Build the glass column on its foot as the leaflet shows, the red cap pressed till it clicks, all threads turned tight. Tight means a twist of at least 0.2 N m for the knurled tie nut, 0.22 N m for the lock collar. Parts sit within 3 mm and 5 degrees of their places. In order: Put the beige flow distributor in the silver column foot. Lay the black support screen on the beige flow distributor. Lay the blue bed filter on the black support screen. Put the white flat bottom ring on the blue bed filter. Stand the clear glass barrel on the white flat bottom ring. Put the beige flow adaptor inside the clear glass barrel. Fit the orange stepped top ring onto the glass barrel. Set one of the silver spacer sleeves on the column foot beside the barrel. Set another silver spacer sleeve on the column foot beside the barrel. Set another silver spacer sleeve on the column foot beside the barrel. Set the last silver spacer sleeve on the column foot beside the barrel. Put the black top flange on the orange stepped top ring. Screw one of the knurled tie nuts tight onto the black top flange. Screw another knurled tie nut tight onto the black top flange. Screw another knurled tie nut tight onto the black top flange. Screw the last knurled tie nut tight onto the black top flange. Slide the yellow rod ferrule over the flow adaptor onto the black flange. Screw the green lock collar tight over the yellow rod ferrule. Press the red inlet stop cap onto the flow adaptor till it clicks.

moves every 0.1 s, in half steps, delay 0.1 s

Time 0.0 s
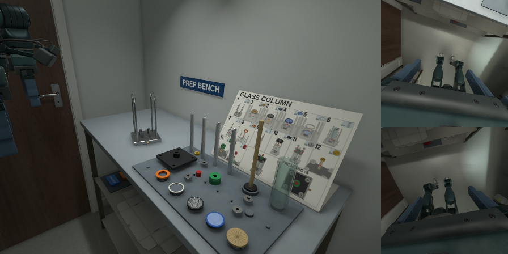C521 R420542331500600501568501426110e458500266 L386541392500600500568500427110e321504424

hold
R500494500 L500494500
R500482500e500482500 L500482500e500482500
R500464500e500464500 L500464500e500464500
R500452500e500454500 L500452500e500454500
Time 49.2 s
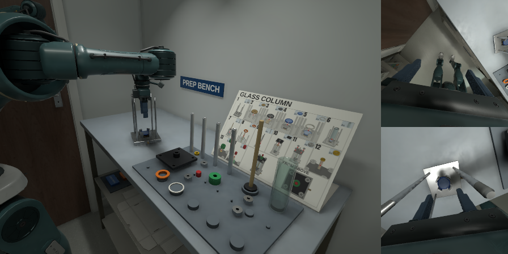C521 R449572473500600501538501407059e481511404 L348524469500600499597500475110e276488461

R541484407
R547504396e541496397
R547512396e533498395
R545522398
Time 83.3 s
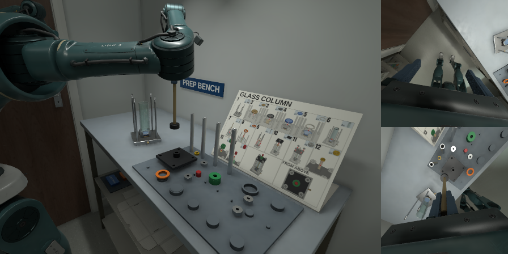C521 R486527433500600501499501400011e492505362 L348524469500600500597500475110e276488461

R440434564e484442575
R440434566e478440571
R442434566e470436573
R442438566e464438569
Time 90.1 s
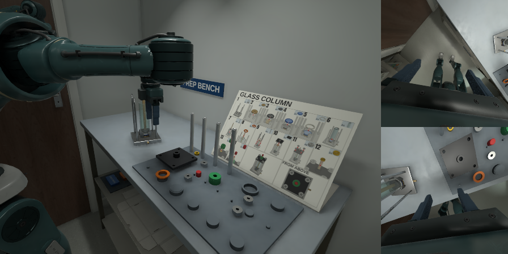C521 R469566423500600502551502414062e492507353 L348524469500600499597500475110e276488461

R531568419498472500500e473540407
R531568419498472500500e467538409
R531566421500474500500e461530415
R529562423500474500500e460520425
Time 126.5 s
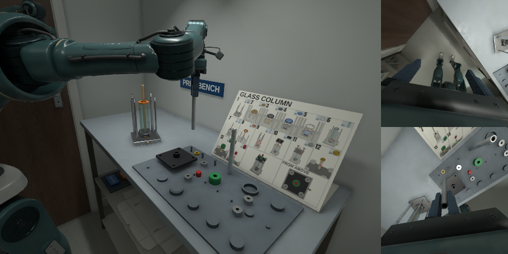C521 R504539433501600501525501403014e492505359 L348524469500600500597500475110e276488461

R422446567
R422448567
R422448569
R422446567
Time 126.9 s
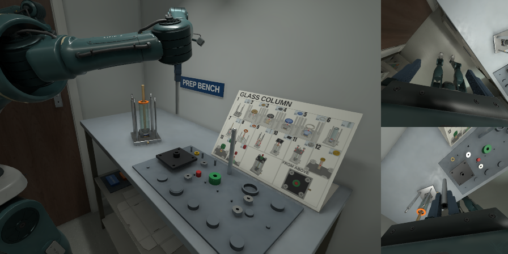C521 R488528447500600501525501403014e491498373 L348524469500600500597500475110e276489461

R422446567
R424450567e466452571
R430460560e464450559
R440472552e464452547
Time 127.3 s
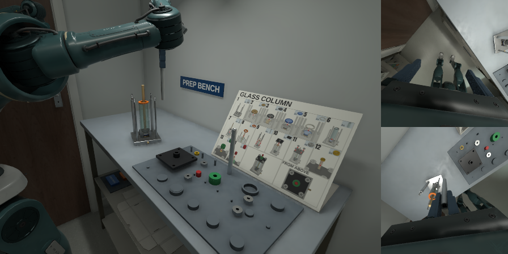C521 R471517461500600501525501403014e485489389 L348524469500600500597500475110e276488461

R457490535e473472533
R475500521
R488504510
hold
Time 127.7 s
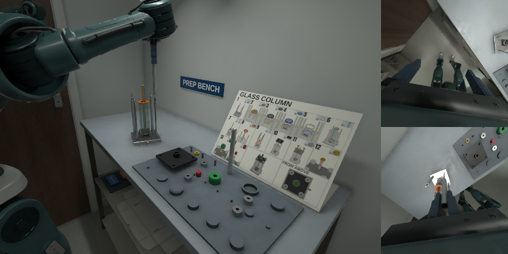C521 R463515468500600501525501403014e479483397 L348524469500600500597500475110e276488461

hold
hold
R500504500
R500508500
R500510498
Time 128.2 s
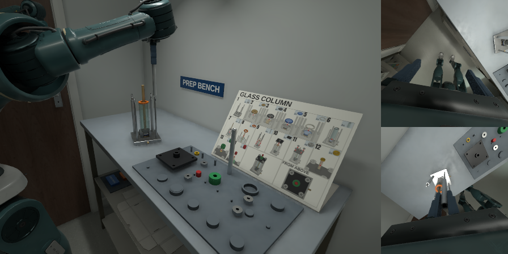C521 R463515468500600501525501403014e479483397 L348524469500600500597500475110e276488461

R500510498
R502510500
R502510500
R500510500
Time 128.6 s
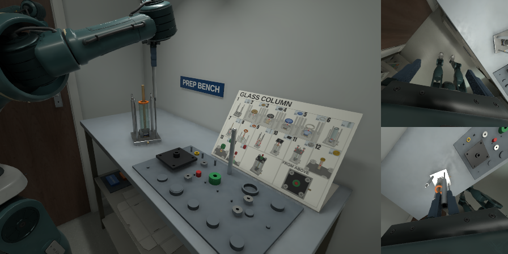C521 R463518468500600501525501403014e480484397 L348524469500600500597500475110e276488461

hold
hold
R500502500
R500510500
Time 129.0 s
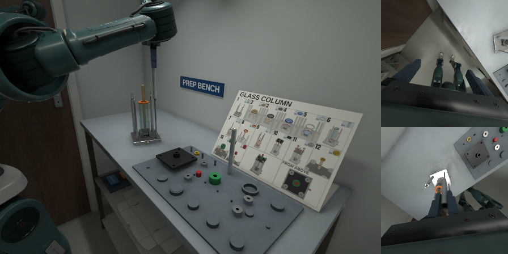C521 R463519468500600501525501403014e480484397 L348524469500600500597500475110e276488461

R500524500
R500550500
R500572500
R500590500
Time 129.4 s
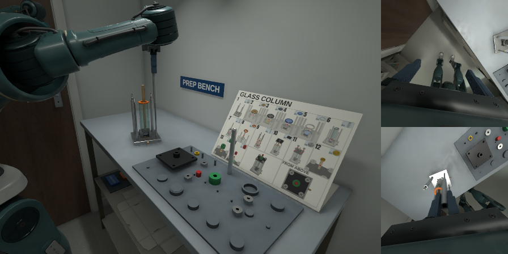C521 R463526468500600501525501403014e481487396 L348524469500600500597500475110e276488461

R500598500
R500600500e510530496
R500600500
R500594500
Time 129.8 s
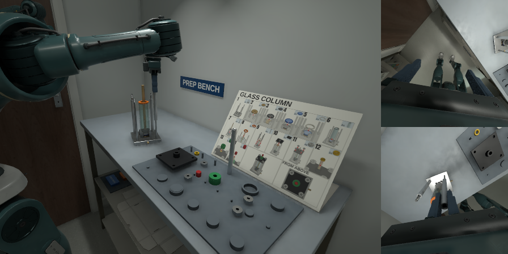C521 R463547468500600501525501403014e484494395 L348524469500600500597500475110e276488461

R500584500
R500564500
R500544500
R500530500
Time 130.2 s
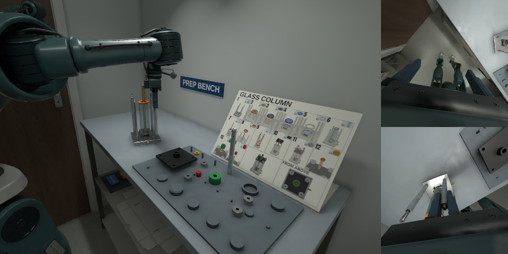C521 R463563469500600501525501403014e485501396 L348524469500600500597500475110e276488461

R500522500
hold
R500502500
hold
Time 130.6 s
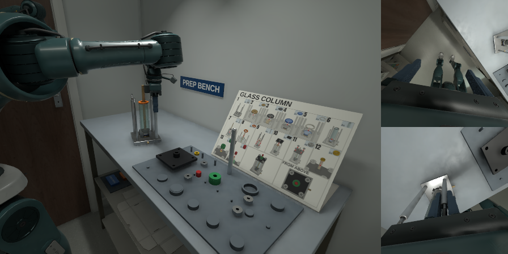C521 R463567469500600501525501403014e485502396 L348524469500600500597500475110e276488461

hold
R500500500500500500516
hold
hold
hold
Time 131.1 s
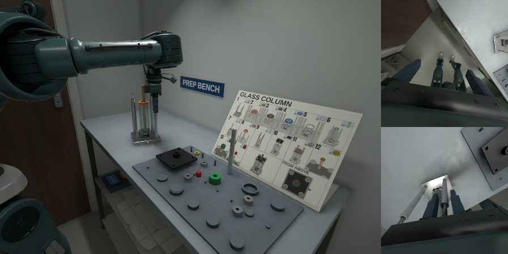C521 R463567469500600501525501403030e485502396 L348524469500600500597500475110e276488461

R500494500
R500484500
R500466500
R500444500
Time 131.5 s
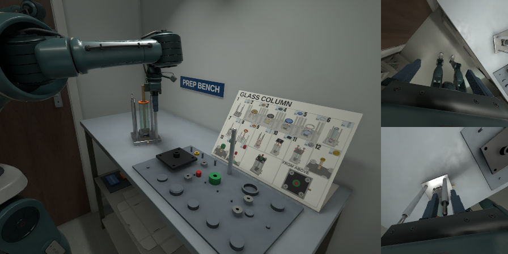C521 R463565469500600501525501403030e485502396 L348524469500600500597500475110e276488461

R502422500
R504404498e496460494
R519422481
R547466456
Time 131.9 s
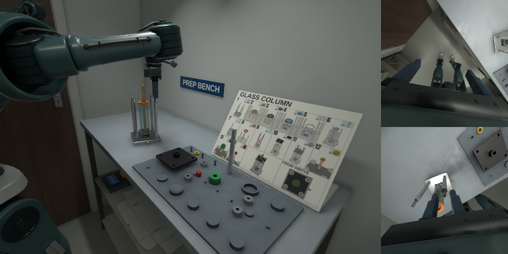C521 R463548468500600501525501403030e484496395 L348524469500600499597500475110e276488461

R570504436500500500506
R580516427
R580514427
R578512429
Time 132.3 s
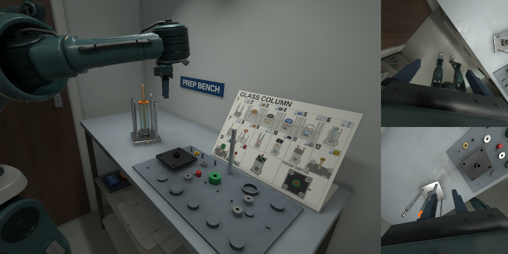C521 R478548455500600502525502403036e489498381 L348524469500600500597500475110e276488461

R580510427
R580510427
R582510427
R582510427
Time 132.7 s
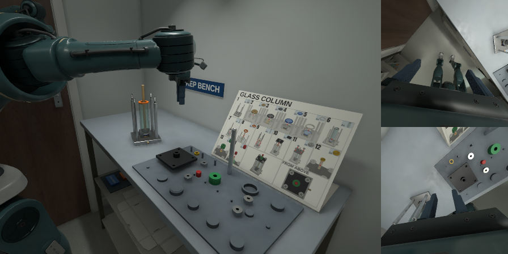C521 R495550440500600502525502403036e492503365 L348524469500600500597500475110e276488461

R580508427
R580508427
R582510425
R580510427
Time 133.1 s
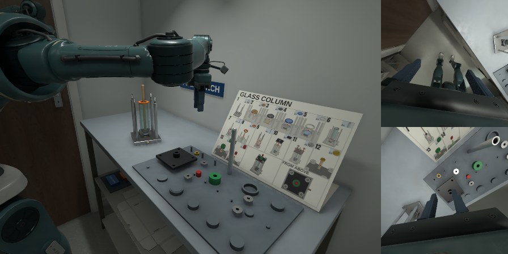C521 R513552424501600502525501403036e492507352 L348524469500600500597500475110e276488461

R580510429
R580510427
R574508434
R564506442
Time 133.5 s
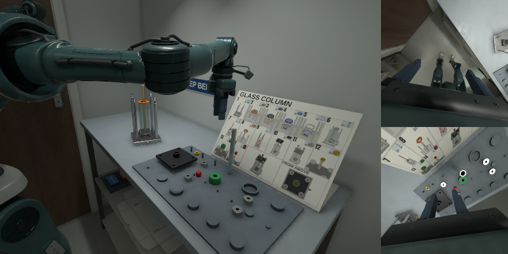C521 R530554409501600501525501403036e490510344 L348524469500600500597500475110e276488461

R549506456
R533504471
R518502485
R508500494
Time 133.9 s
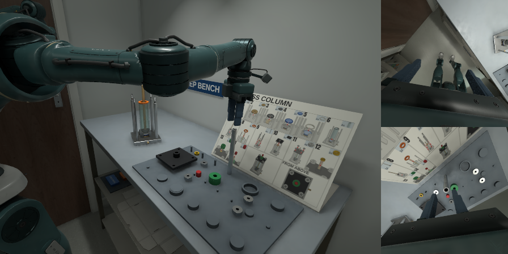C521 R539555400501600501525501403036e490510342 L348524469500600500597500475110e276488461

hold
hold
hold
R498508500
R498516500
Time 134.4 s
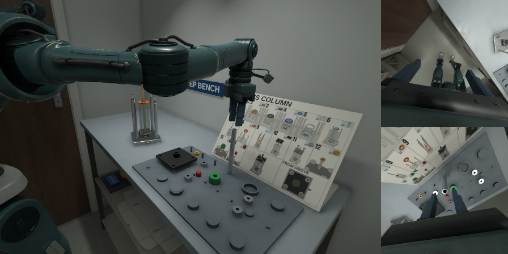C521 R540555400501600501525501403036e490510342 L348524469500600500597500475110e276488461

R500526500
R500534500
R500536500
R500534500
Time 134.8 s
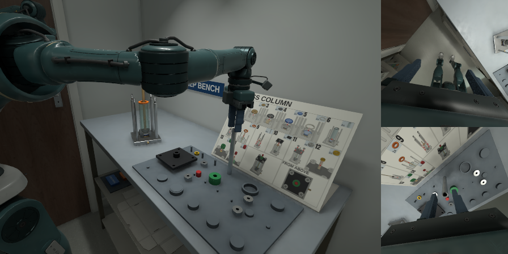C521 R539561400501600501525501403036e490510342 L348524469500600500597500475110e276488461

R500534500
R500534500
R500528500
R500520500
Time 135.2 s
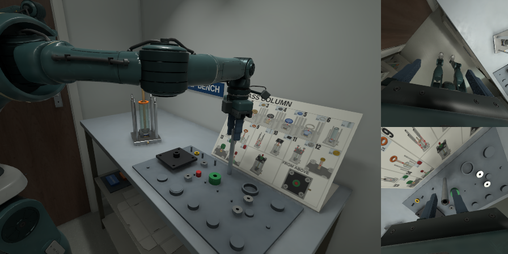C521 R539568400501600501525501403036e490510342 L348524469500600500597500475110e276488461

R500510500
hold
hold
R500500500500500500464
hold
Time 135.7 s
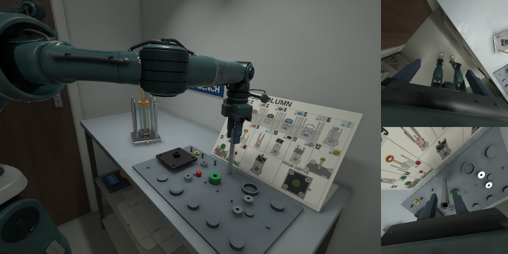C521 R539570400501600501525501403036e490511342 L348524469500600500597500475110e276488461

hold
hold
hold
hold
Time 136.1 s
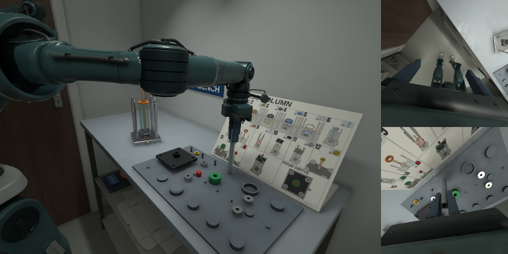C521 R539570400501600501525501403014e490511342 L348524469500600500597500475110e276488461

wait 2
R498490502
R498476502
R500454502
R496436502
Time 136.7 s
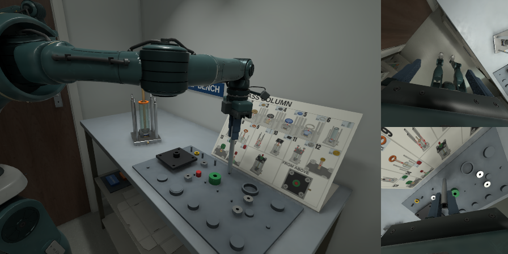C521 R539567400501600500525500403014e490510342 L348524469500600500597500475110e276488461

R475426517502498502500
R449430530
R429442544498496500500
R420456551
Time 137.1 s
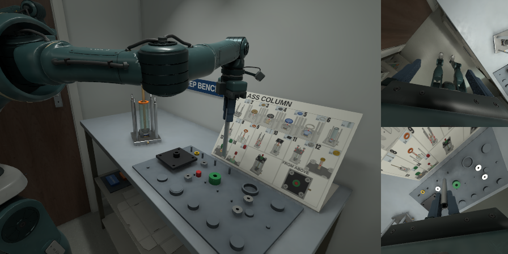C521 R532552404501600501526501403014e490510342 L348524469500600500597500475110e276488461

R416462553500496500500
R414462555
R414462555500496502500
R414464553
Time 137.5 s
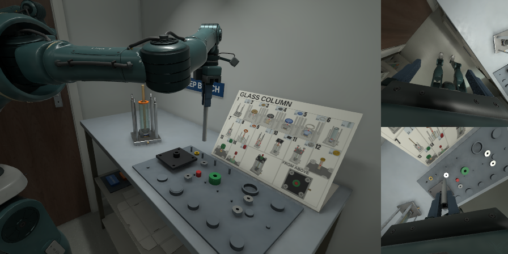C521 R514544416501600501528501404014e490509344 L348524469500600500597500475110e276488461

R414462555500496500500
R416462553
R414462553500496502500e504476552
R414462555500496502500e502470554
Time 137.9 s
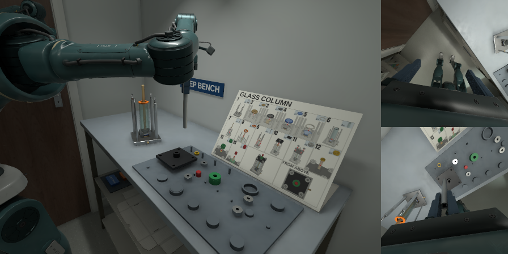C521 R496536427501600501530500405014e492506353 L348524469500600500597500475110e276488461

R416462555
R416462553502496500500
R414460553
R416462553500496500500
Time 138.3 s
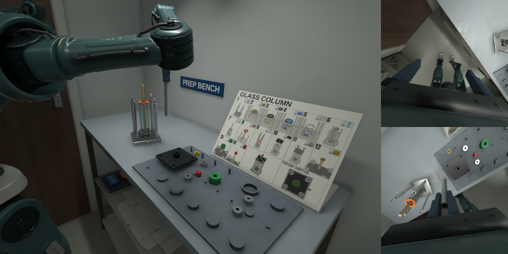C521 R477528438501600501533501406014e492500366 L348524469500600500597500475110e276488461

R416462553
R414462555500496502500e476462575
R414462555e470448565
R418464553502496500500e464446563
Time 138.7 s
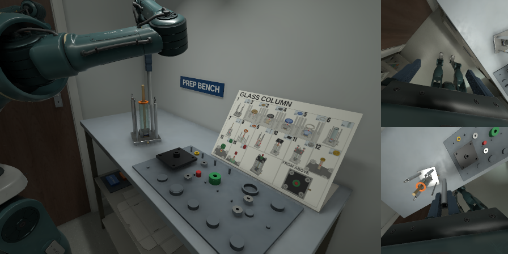C521 R459520449500600501536501407014e488493382 L348524469500600500597500475110e276488461

R425472546e462450557
R435482540500498500500e465460545
R457494527e477476529
R474502515
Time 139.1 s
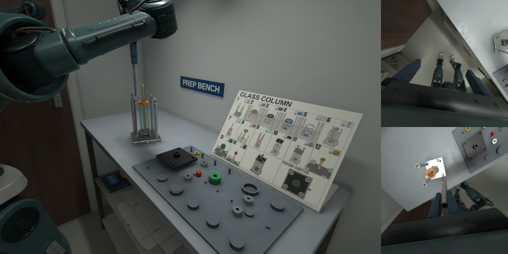C521 R444514459500600501537501407014e481482394 L348524469500600500597500475110e276488461

R488504506
hold
R500500500500498500500
hold
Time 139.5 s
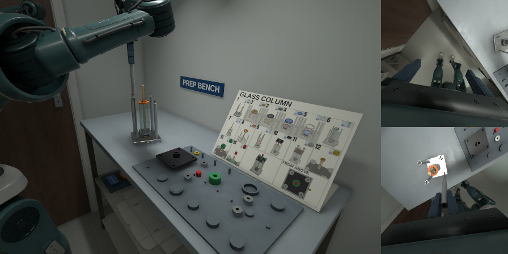C521 R441515460500600501537501407014e479481397 L348524469500600500597500475110e276488461

hold
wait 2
R500502500
R500508500
R500512500
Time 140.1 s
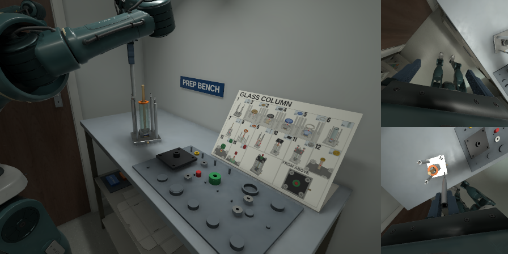C521 R441515460500600501538501407014e479481397 L348524469500600500597500475110e276488461

R500512500
R502510500
R502510500
R500510500
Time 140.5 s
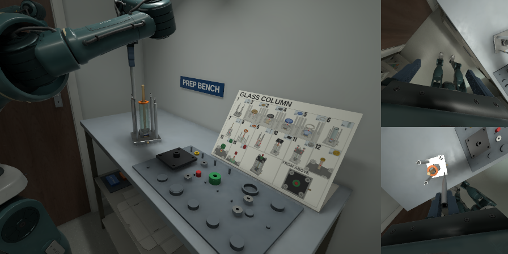C521 R442518460500600501538501407014e479482397 L348524469500600500597500475110e276488461

hold
hold
hold
R500510500
R500526500
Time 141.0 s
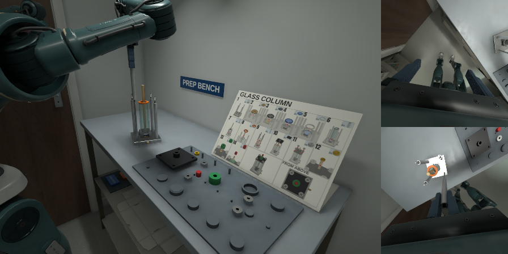C521 R441519460500600501538501407014e480483397 L348524469500600500597500475110e276488461

R500550500
R500572500
R500588500
R500598500e512532496
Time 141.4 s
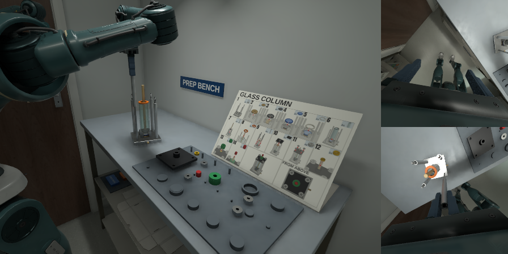C521 R441529460500600501538501407014e481487396 L348524469500600500597500475110e276488461

R500602500
R500600500
R500594500
R500584500
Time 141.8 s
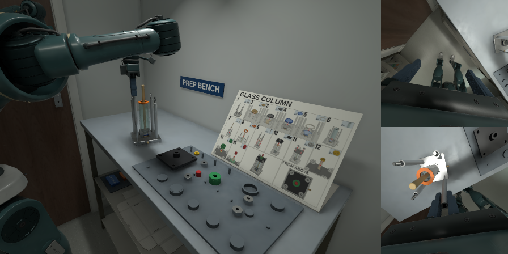C521 R442550460500600501538501407014e483495396 L348524469500600500597500475110e276488461

R500564500
R500544500
R500530500
R500522500
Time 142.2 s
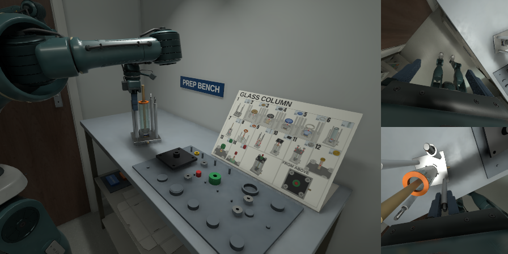C521 R442564460500600501538501407014e484501397 L348524469500600500597500475110e276488461

R500510500
hold
hold
R500500500500500500516
